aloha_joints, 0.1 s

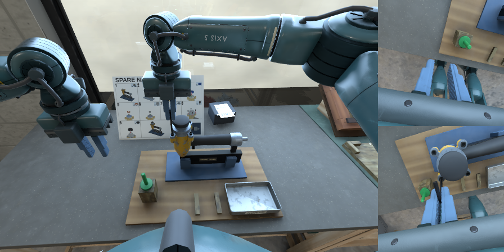R joints 106 7 -97 77 -73 89 -110, 473 29 308, -1 1 -100, -3 -100 -1, 4. L joints 90 55 -76 124 -83 101 -110, 367 201 290, 1 -1 -100, 0 -100 1, 24. Torso joints 458. Base. Head -3 42. Camera 112 -4 592, 74 -4 -67, -5 -100 0
[1.563, 0.957, -1.327, 2.159, -1.445, 1.759, -1.924, 0.22, 1.848, 0.116, -1.691, 1.337, -1.272, 1.549, -1.914, 0.04, 0.458, 0.000, 0.000, 0.000, -0.052, 0.739]

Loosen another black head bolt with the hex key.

[1.562, 0.957, -1.328, 2.158, -1.445, 1.759, -1.925, 0.22, 1.820, 0.110, -1.654, 1.324, -1.307, 1.580, -2.352, 0.00, 0.458, 0.000, 0.000, 0.000, -0.052, 0.739]
